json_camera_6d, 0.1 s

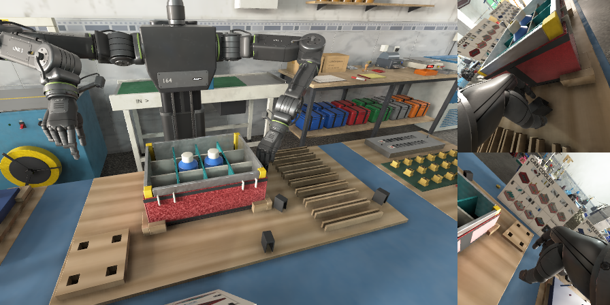R -357 -11 535, -1 85 52, 28 50 -82, 32, tips 13 8 104, 13 70 105, 5 37 62, -8 34 55, -18 33 50. L 119 35 769, -1 85 53, 64 -40 66, 26, tips 13 -12 105, 12 -65 106, 6 -37 62, -9 -34 55, -18 -33 50. Base. Camera 482, 1 -85 -52
{"right": {"position": [-0.357, -0.011, 0.535], "rotation": [0.960, -0.139, 0.244, 0.281, 0.503, -0.817], "gripper": 0.032, "thumb": [0.013, 0.008, 0.104], "index": [0.013, 0.070, 0.105], "middle": [0.005, 0.037, 0.062], "ring": [-0.008, 0.034, 0.055], "little": [-0.018, 0.033, 0.050]}, "left": {"position": [0.119, 0.035, 0.769], "rotation": [-0.772, -0.345, 0.535, 0.636, -0.401, 0.659], "gripper": 0.026, "thumb": [0.013, -0.012, 0.105], "index": [0.012, -0.065, 0.106], "middle": [0.006, -0.037, 0.062], "ring": [-0.009, -0.034, 0.055], "little": [-0.018, -0.033, 0.050]}, "base": [0.000, 0.000, 0.000]}

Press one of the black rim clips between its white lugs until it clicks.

{"right": {"position": [-0.357, -0.011, 0.535], "rotation": [0.959, -0.141, 0.245, 0.283, 0.502, -0.817], "gripper": 0.032, "thumb": [0.012, 0.009, 0.104], "index": [0.013, 0.070, 0.105], "middle": [0.005, 0.037, 0.062], "ring": [-0.008, 0.034, 0.055], "little": [-0.018, 0.033, 0.049]}, "left": {"position": [0.119, 0.035, 0.769], "rotation": [-0.772, -0.345, 0.535, 0.636, -0.401, 0.659], "gripper": 0.020, "thumb": [0.013, -0.016, 0.105], "index": [0.012, -0.059, 0.106], "middle": [0.006, -0.037, 0.062], "ring": [-0.009, -0.034, 0.055], "little": [-0.018, -0.033, 0.051]}, "base": [0.000, 0.000, 0.000]}
